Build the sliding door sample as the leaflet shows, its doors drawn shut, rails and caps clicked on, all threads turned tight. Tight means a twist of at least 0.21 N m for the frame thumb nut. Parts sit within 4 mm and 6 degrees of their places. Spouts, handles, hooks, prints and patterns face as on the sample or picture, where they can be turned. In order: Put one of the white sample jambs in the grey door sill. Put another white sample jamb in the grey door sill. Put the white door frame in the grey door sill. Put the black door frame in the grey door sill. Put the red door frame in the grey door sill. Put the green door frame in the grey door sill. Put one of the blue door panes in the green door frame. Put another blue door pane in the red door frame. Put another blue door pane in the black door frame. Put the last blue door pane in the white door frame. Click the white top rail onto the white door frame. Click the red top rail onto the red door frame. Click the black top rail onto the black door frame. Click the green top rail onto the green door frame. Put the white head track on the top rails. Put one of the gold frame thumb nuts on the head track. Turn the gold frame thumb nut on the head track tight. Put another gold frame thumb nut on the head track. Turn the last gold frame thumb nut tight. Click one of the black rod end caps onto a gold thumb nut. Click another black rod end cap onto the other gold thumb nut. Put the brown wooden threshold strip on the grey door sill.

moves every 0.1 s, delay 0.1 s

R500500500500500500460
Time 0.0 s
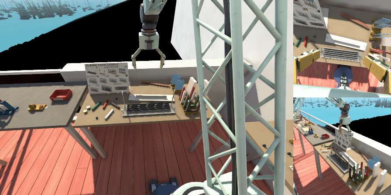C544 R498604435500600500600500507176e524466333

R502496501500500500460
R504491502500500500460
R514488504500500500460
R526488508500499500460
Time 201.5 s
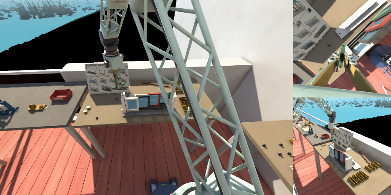C544 R442629422499600501564501423014e491479337

R553494502499510498500
R553495501499511498500
R553496501500510498500
R554496501500510498500
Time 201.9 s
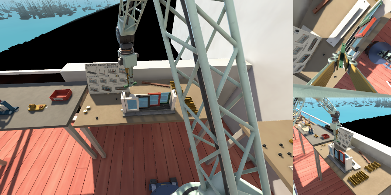C544 R466626422499600500551501414014e504472336

R553497501499510498500
R553498501499511498500
R553500501499511498500
R553500502500510498500
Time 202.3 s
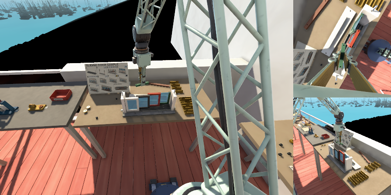C544 R489625423499600500537500407014e516468334

R554501502500510499500
R553503501500510499500
R553508501500510498500
R550512501500510498500
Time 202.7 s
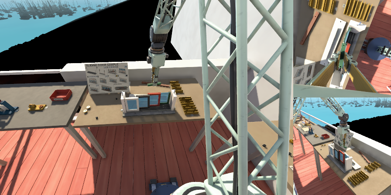C544 R513626424498600500522500402014e529466334

R545518501500509498500
R538524501500508498500
R524525501500505498500
R510523500
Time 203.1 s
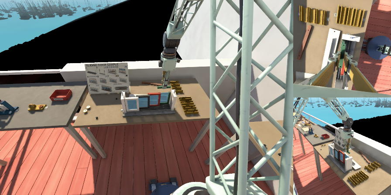C544 R531635424499600500509500400014e538468339

R502516500
R500509501
R500503500
hold
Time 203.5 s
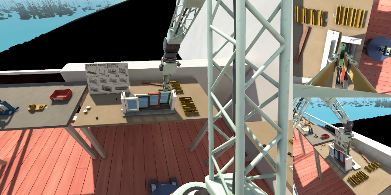C544 R532641424500600500508500400014e539471343

hold
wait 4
R499503501
R499507501
R500509501
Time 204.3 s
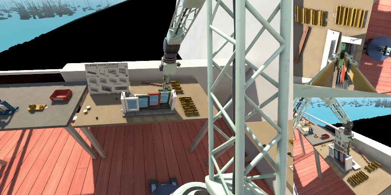C544 R532641424500600500508500400014e539471343

R500508500
R500508500
R500509500
R500509500
